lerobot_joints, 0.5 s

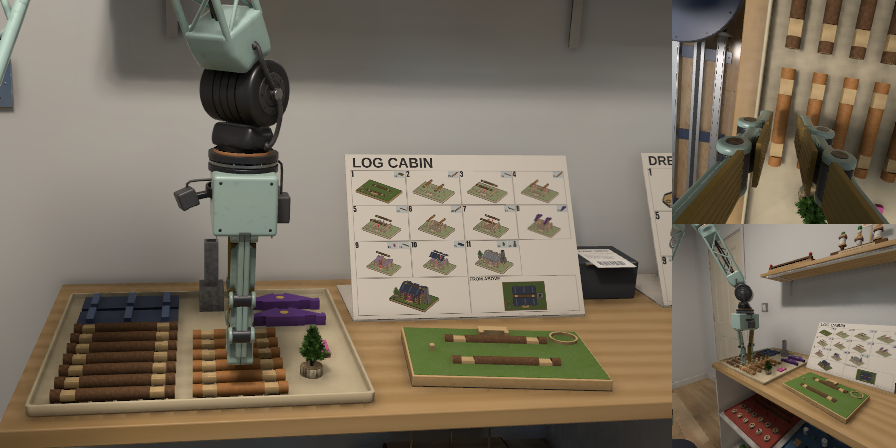R joints 42 21 131 2 28 47, 433 -350 902, 0 2 -100, 100 0 0, 27. Torso joints 18. Base. Camera -664 -278 1355, 95 -17 -25, -17 -98 3
{"j1.pos": 41.5, "j2.pos": 21.2, "j3.pos": 131.0, "j4.pos": 1.7, "j5.pos": 28.3, "j6.pos": 47.0, "grip.pos": 15, "t1.pos": 18.0, "forward.pos": 0.0, "left.pos": 0.0, "turn_left.pos": 0.0}

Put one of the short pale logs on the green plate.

{"j1.pos": 41.1, "j2.pos": 22.0, "j3.pos": 131.6, "j4.pos": 0.4, "j5.pos": 26.5, "j6.pos": 48.5, "grip.pos": 15, "t1.pos": 18.1, "forward.pos": 0.0, "left.pos": 0.0, "turn_left.pos": 0.0}
